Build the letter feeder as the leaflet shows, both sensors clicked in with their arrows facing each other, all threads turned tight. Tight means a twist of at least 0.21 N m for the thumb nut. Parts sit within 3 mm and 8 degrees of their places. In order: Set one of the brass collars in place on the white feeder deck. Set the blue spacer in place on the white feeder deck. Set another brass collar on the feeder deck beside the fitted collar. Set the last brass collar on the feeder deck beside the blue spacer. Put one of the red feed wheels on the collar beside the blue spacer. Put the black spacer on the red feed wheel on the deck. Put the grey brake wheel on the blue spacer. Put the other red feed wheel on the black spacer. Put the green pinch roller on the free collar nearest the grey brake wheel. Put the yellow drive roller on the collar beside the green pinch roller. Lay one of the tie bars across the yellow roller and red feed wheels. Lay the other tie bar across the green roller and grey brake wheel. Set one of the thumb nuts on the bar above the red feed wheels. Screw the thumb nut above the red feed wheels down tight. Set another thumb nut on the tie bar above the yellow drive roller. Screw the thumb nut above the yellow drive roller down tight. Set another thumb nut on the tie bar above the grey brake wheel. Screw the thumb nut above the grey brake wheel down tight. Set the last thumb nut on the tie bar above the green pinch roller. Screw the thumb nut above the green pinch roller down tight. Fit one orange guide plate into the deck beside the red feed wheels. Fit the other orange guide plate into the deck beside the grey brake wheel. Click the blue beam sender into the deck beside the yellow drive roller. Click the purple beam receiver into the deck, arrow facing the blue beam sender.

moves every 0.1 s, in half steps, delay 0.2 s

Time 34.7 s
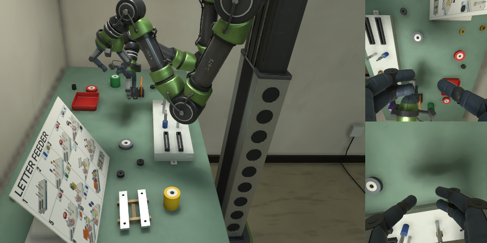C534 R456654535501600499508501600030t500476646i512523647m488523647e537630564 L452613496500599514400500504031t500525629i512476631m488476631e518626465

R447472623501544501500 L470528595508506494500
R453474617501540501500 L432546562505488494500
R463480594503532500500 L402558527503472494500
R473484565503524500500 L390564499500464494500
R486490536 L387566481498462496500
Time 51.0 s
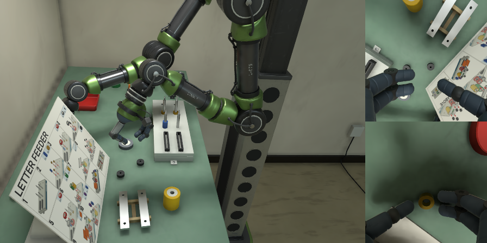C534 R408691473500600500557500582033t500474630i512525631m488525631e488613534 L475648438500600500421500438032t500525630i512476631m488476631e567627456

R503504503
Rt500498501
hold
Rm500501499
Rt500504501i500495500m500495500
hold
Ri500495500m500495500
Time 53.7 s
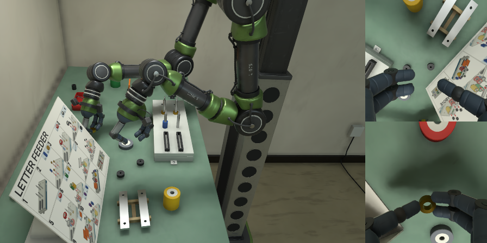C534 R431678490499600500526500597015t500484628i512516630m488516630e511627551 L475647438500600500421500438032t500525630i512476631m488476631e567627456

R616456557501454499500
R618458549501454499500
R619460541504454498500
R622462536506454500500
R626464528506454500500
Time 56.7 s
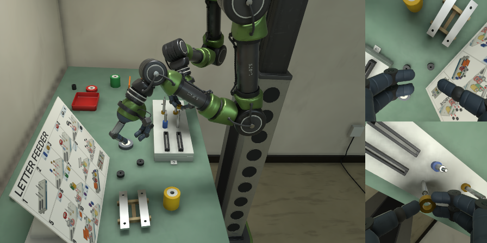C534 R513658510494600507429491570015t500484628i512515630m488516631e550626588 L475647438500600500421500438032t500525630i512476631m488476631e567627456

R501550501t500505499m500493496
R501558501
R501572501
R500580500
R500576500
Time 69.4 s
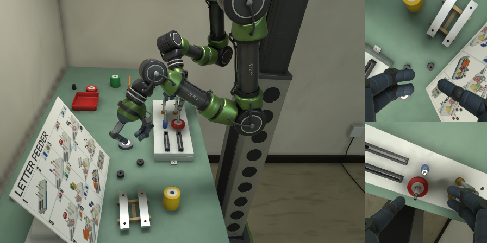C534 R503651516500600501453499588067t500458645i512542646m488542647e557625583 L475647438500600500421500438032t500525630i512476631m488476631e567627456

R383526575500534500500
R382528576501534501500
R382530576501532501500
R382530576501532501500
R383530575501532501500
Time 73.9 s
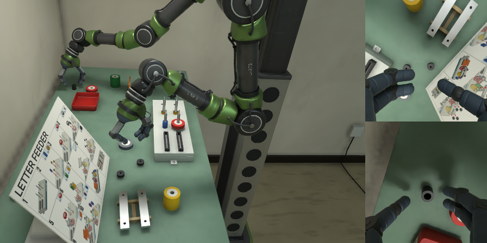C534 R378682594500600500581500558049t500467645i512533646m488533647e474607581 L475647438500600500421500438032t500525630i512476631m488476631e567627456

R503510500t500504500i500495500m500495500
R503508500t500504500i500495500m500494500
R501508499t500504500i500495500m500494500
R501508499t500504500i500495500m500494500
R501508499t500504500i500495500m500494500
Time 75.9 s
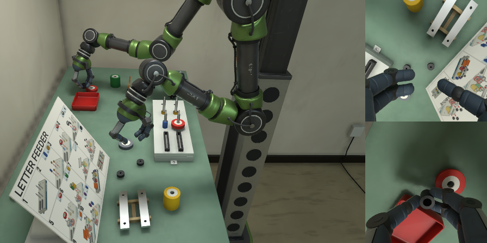C534 R400677580499600500562501578011t500485644i512514646m488511646e498623572 L475647438500600500421500438032t500525630i512476631m488476631e567627456

R618472427500456497500
R618472427499456499500
R618470427499456499500
R617470428499456499500
R617470428499456499500
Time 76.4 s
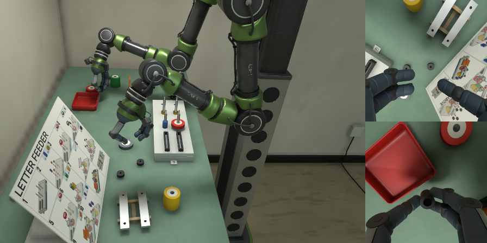C534 R423672566499600500537500593011t500485644i512514646m488511645e514628567 L475647438500600500421500438032t500525630i512476631m488476631e567627456

R617472428500458497500
R618472427500458497500
R618472427500456497500
R617472428499456499500
R619472430499456499500
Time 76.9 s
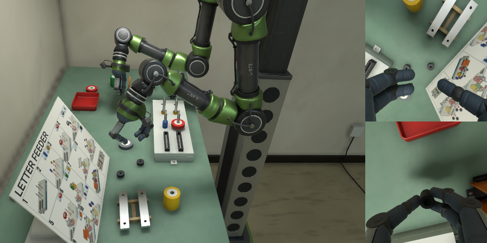C534 R447666551499600501506499600011t500485644i512514646m488511645e533630564 L475647438500600500421500438032t500525630i512476631m488476631e567627456

R619472430499456499500
R620472428499456499500
R617472428499456499500
R617472428499456499500
R617472428500456497500
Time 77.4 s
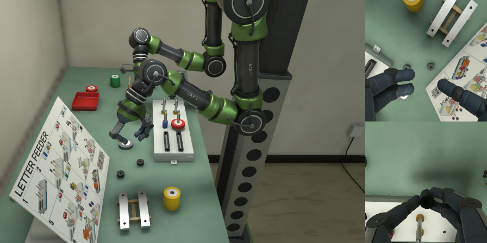C534 R475659534499600501471499596011t500485644i512514646m488511645e552628568 L475647438500600500421500438032t500525630i512476631m488476631e567627456

R617472428500458497500
R617472428500458497500
R616472430497458497500
R609476434497460497500
R584494450497468497500
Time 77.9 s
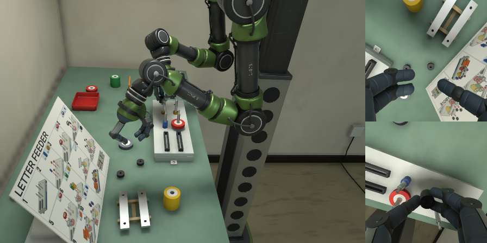C534 R500653518499600501442498582011t500485644i512514646m488511645e555626581 L475647438500600500421500438032t500525630i512476631m488476631e567627456

R554514468499480499500
R526520483
hold
hold
hold
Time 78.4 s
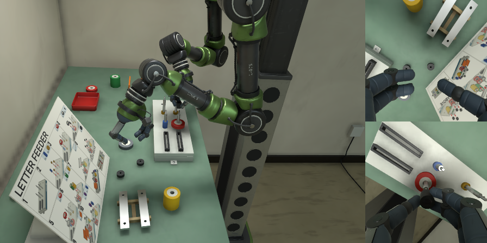C534 R513653510499600500429499570011t500485644i512514646m488511645e551626586 L475647438500600500421500438032t500525630i512476631m488476631e567627456

R503500500499500499500
hold
hold
R501498501500500503500
R501498501502500507500t500509497i500488495m500494498
R501498501503500508500
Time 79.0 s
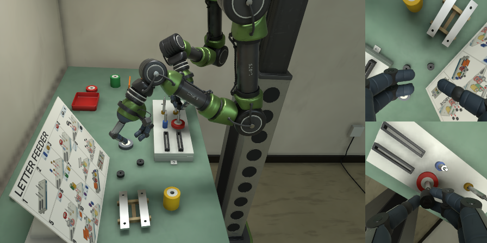C534 R513653510500600500429500570011t500485644i512514646m488511645e551626586 L475647438500600500421500438032t500525630i512476631m488476631e567627456

R503500503502500510500
R501504501
R501510501
R501522501
R501532501
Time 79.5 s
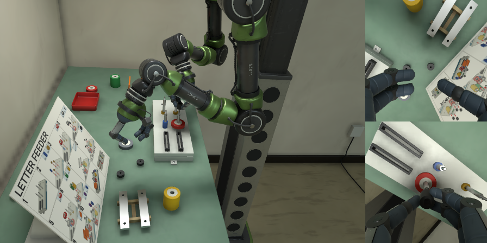C534 R514654510494600501429495570011t500484644i512514646m488511646e551625589 L475647438500600500421500438032t500525630i512476631m488476631e567627456

R501540501
R500538500
R500526500
R500512500
hold
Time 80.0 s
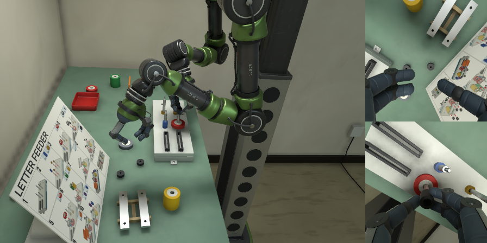C534 R514660510494600501429495570011t500484644i512514646m488511646e552624590 L475647438500600500421500438032t500525630i512476631m488476631e567627456

hold
hold
R501520499
R501542499
R501552499
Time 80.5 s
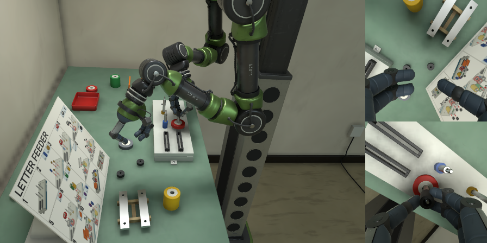C534 R513662510494600501429495570011t500484644i512514646m488511646e553624591 L475647438500600500421500438032t500525630i512476631m488476631e567627456

R503548500
R503532500
hold
hold
hold
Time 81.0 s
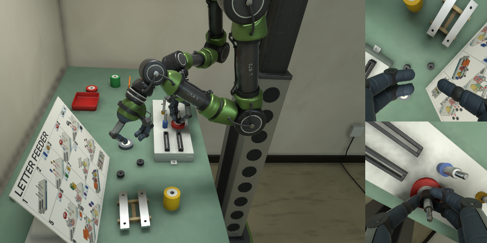C534 R513671510494600501429495570011t500484644i512514646m488511646e553624592 L475647438500600500421500438032t500525630i512476631m488476631e567627456

R501500499t500507498i500491497m500495499
Rt500502499i500497499m500498499
R501498499t500499500i500501500m500501500
R500492500t500498500i500502500m500502500
R497470500t500497500i500503500m500503500
R489450501500502500500t500496500i500504500m500504500
R459446503500510497500t500487501i500513500m500516500
R425460508500520497500t500480501i500520500m500525500
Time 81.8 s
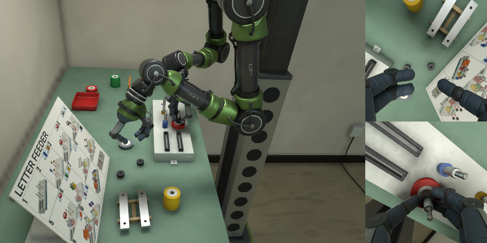C534 R513668510494600501429495570017t500482645i512517647m488514646e553624591 L475647438500600500421500438032t500525630i512476631m488476631e567627456

R399484510500528494500t500471500i500525500m500529500
R386506509500532494500t500480500i500519500
R380524501498536493500t500489500m500511500
R380534485498534496500t500498500
R388542465500516497500
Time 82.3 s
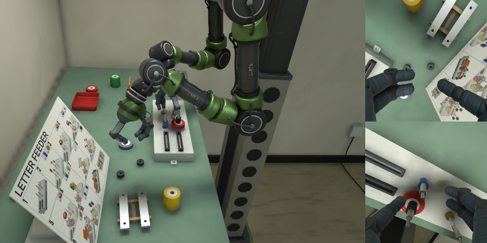C534 R498663511497600501440498580070t500455646i512541647m488542646e552627579 L475647438500600500421500438032t500525630i512476631m488476631e567627456

R401546445500496500500
R415550427500482500500
R427552414499478501500
R438550411499478501500
R447546416499480501500
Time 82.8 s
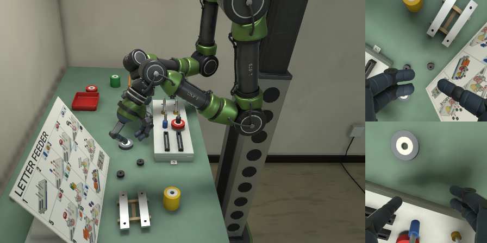C534 R473673502501600500445500584077t500452646i512546647m488546647e532630562 L475647438500600500421500438032t500525630i512476631m488476631e567627456

R459536432499484501500
R472524453499490501500
R486512474
hold
hold
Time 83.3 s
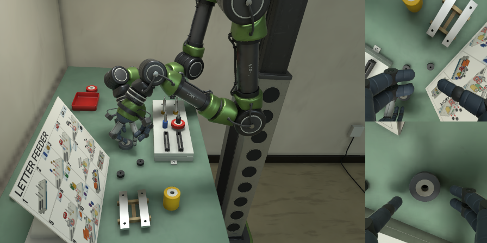C534 R463681487501600500436500577077t500452646i512546647m488546647e520629553 L475648438500600500421500438032t500525630i512476631m488476631e567627456

hold
hold
hold
R500500503
hold
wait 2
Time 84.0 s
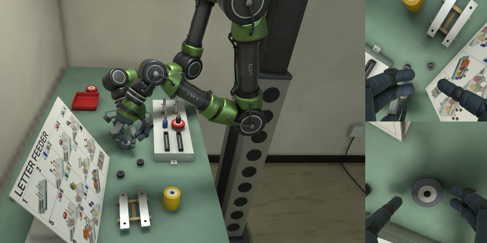C534 R462682486500600500435500576077t500452646i512546647m488546647e519628552 L475648438500600500421500438032t500525630i512476631m488476631e567627456

R502510504t500504500i500496500m500496500
R502520504t500505500i500495500m500495500
R502528504t500505500m500495500
R501528501t500505500i500495500m500495500
R501520501t500505500i500495500m500495500
R501510501t500505500i500495500m500495500
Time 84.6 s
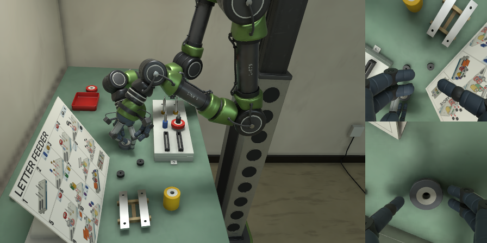C534 R462685486500600500435500576068t500457646i512542647m488542647e519628552 L475648438500600500421500438032t500525630i512476631m488476631e567627456

R501504501t500505500i500495500m500495500
R501502501t500505500i500495500m500495500
Rt500505500i500495500m500495500
R503494500t500505500i500495500m500495500
R509474505t500499500i500499500m500495500
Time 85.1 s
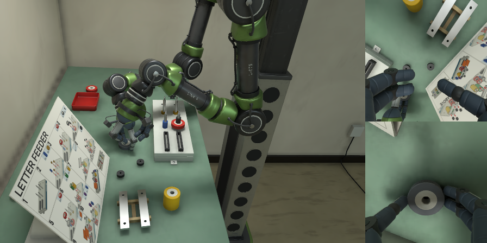C534 R462687486500600500435500576055t500463646i512536647m488536647e519628552 L475648438500600500421500438032t500525630i512476631m488476631e567627456

R517448511t500506499i500496499m500496499
R535424521500504500500t500513497i500491498m500492498
R551410530500506500500t500519495i500487497m500489497
R563404538500508500500m500488498
R566402541500508500500t500517496i500486497m500487497
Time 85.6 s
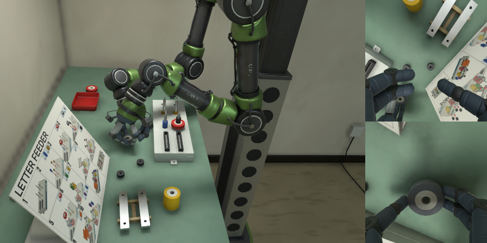C534 R466678488500600500436500577051t500466645i512534647m488533646e524629556 L475648438500600500421500438032t500525630i512476631m488476631e567627456

R571406544500508500500
R576414545501510499500
R584428550501512499500
R590442555501512499500
R596456558501512499500
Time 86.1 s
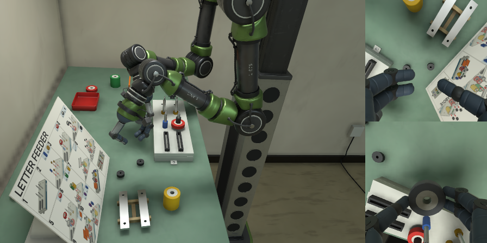C534 R480659497500600499441500581050t500467645i512534647m488533646e535630565 L475648438500600500421500438032t500525630i512476631m488476631e567627456

R592470557500512500500
R570492542500510500500
R544512526
R519518512
hold
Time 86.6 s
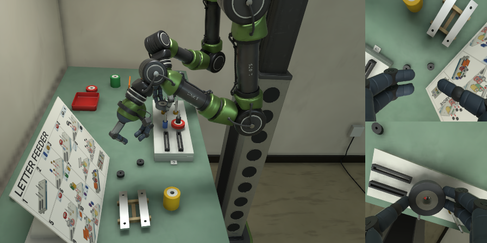C534 R498652508499600500448500586050t500467645i512534647m488533646e549628578 L475647438500600500421500438032t500525630i512476631m488476631e567627456

R501504501501500499500
hold
hold
hold
R503506500500500503500
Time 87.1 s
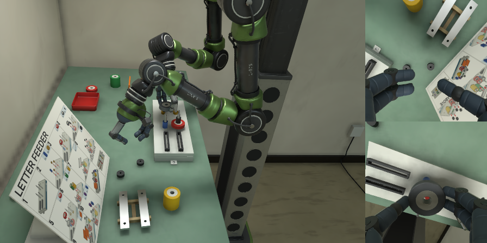C534 R500654509500600500449500586050t500467645i512534647m488533646e550627579 L475647438500600500421500438032t500525630i512476631m488476631e567627456

R504516501
R504528501
R503540503
R501550501
R501560501
